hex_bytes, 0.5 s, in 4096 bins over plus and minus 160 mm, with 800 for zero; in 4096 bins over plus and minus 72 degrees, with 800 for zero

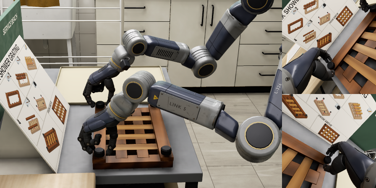R -126 613 1302, 0 100 1, -100 0 -1, 36, tips 15 21 124, 24 72 125, 7 72 125, -10 40 65, -21 39 58. L -100 611 1001, 0 100 0, 96 0 -29, 35, tips 15 -22 124, 24 -72 125, 6 -72 125, -9 -40 64, -21 -39 57. Base. Camera 1545, 1 41 91, 100 -2 0

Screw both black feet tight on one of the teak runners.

7EF7FE8038038041F69FF8008008008008008008008008008008008007FD7FD8148077F67F77FF8011E1A2C80080080080080080080D7FC8008008008008017F1806800800800
